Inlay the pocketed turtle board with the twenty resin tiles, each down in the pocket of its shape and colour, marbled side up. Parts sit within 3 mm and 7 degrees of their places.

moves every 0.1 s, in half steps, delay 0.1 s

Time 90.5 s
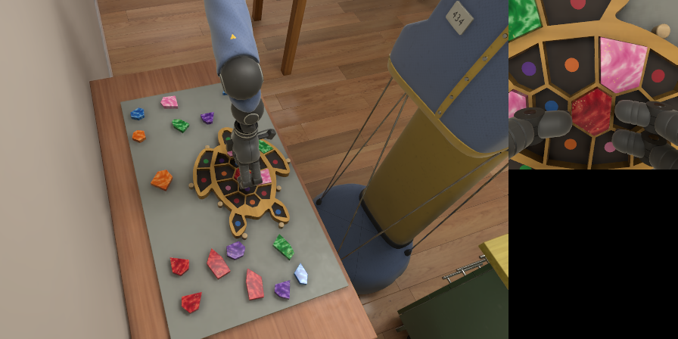C558 R510729387501600497530496405039t500468659i515530660m485530660e482602486

R544486423502540500500e495504416
R551494406500550500500e500518398
R556496400500554500500e504502385
R556500400500556500500e507482379
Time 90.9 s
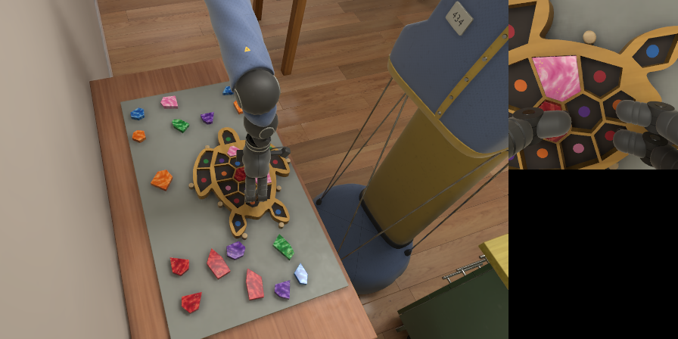C558 R518725372500600497503497400040t500468659i515530660m485530660e482603469

R558498401500556500500e513492382
R556502400500556500500e517518393
R556504402500554500500e522530398
R550514411500550500500e524536409
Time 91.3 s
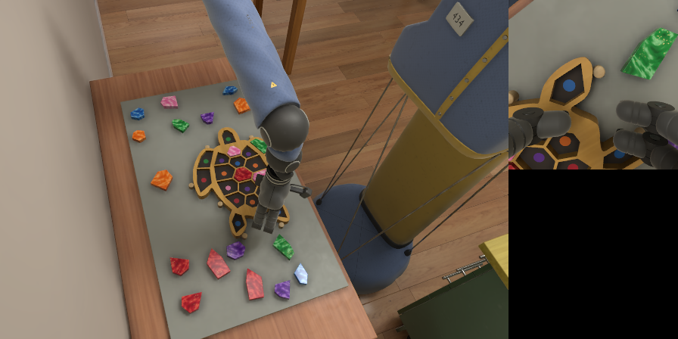C558 R529726352499600498464498407040t500468659i515530660m485530660e484602443

R542520424498542502500e524532425
R531528449498528502500
R520528467498518500500
R509528485
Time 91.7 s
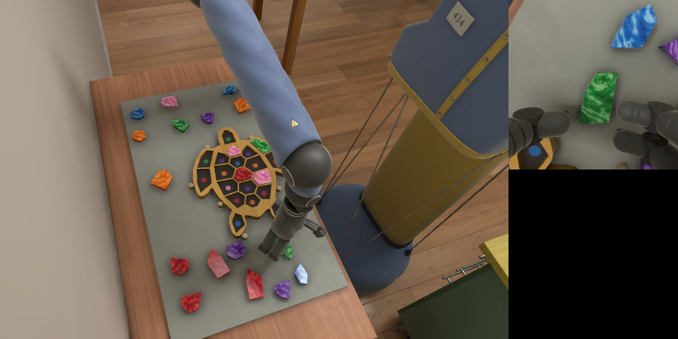C558 R538730336498600498437498422040t500468659i515530660m485530660e489608426

R505526495
R502516498500500502500
hold
hold
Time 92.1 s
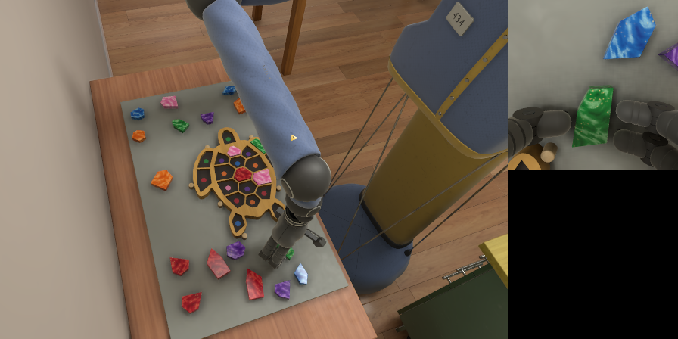C558 R538736334499600498434498424040t500468659i515530660m485530660e490613424

hold
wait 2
R502498500
hold
hold
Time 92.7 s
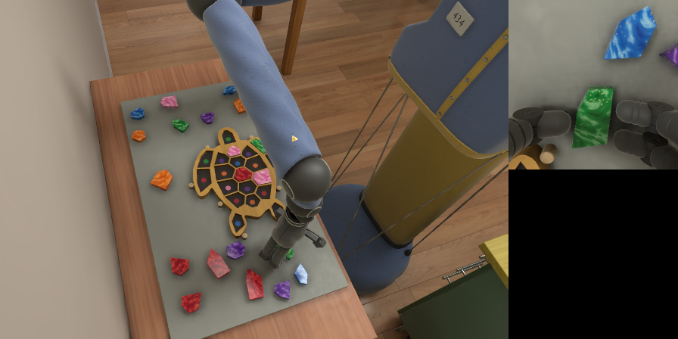C558 R538736334498600498434497424040t500468659i515530660m485530660e490613424

hold
R502498498500504500500t500507500i500495500m500495500
R502498498500508500500
Ri500495500
Ri500495500m500495500
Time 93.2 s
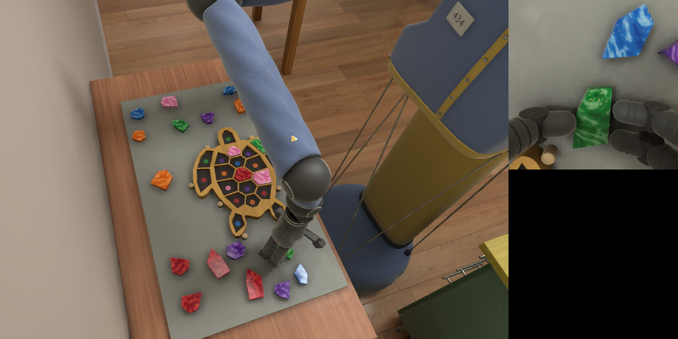C558 R538736334498600498432497427030t500473659i515526660m485527660e490613424

Rt500502499i500495500m500495500
Rt500497499i500499500m500499500
Rt500499499
Rt500501499i500499499m500500499
Rm500499499
R502496498t500503499i500497499m500497499
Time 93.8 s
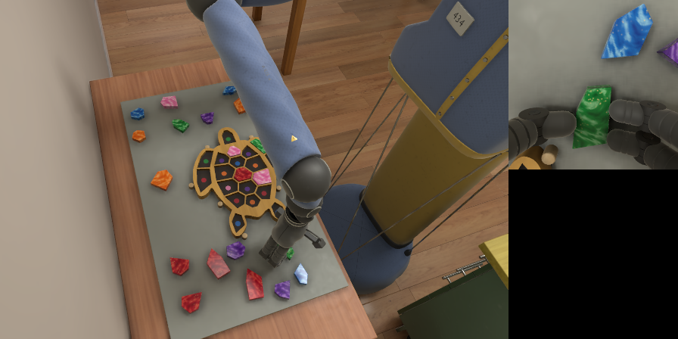C558 R538736334498600498432497427028t500473658i515524660m485524660e490614424

R502484500
R500472502500498500500m500498500
R492460511500488500500t500503499
R481456525500476500500i500497499m500497499
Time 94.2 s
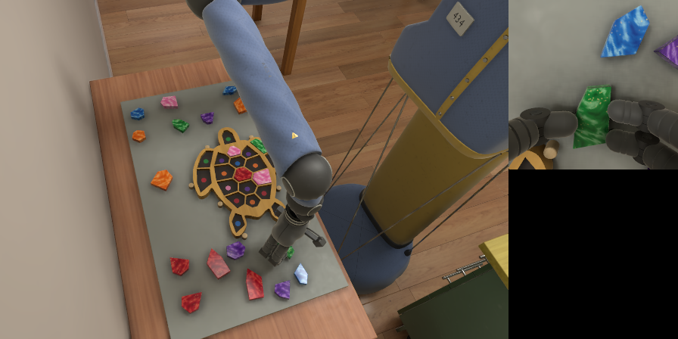C558 R538733334498600498432497426026t500474658i515522660m485523659e490612424

R461460548500456500500e477452563
R445470567500438500500t500504499
R436482576500426500500
R431494581500422500500
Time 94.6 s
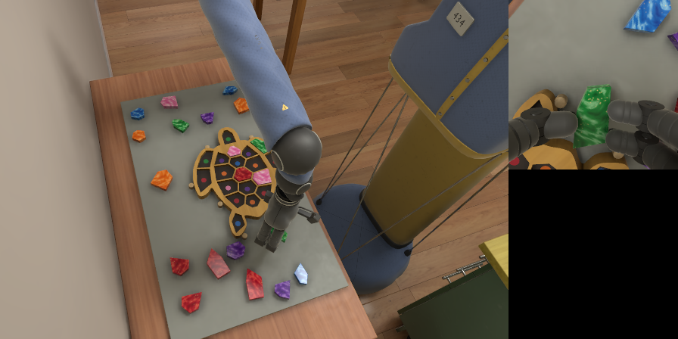C558 R530726343499600497457497410026t500474658i515522660m485523660e486603436

R428498583502420500500
R431498581502420500500e488466591
R433498581502420500500e490462592
R431496581500420500500e496464591
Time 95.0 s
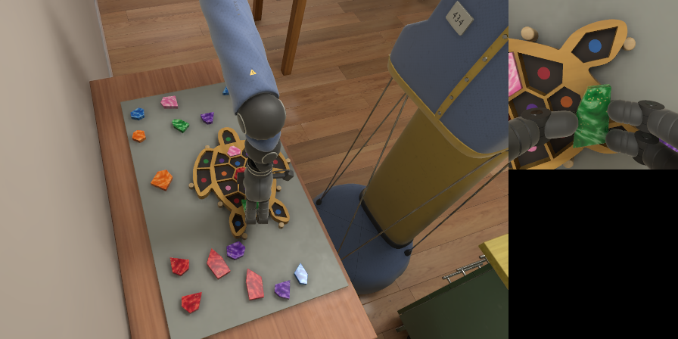C558 R516725361501600497512497401026t500474659i515522660m485523660e482597456

R430496583500420500500e498468589
R432500585502420500500e501476584
R429494581500418500500e504472580
R433502581502420500500e505476572
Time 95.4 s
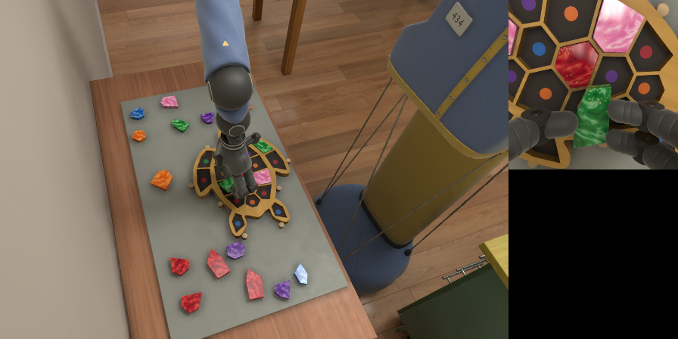C558 R501725378503600498565496424026t500474659i515522660m485523660e482589475

R436502576500426502500e507474564
R443506569502432502500
R456508553502446500500
R471510536502464500500
